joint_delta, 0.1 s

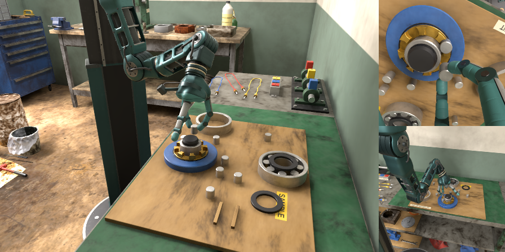R joints -41 11 107 -43 -109 -113, 392 180 104, 0 -1 -100, -72 69 0, 88, tips 0 -119 131, 16 9 153, -17 10 153. Torso joints 782. Base. Camera 1130 -70 502, -85 27 -46, 31 95 -1

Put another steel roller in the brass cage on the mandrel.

R498496483504514516485t500500500i490494495m511494495 B500500500
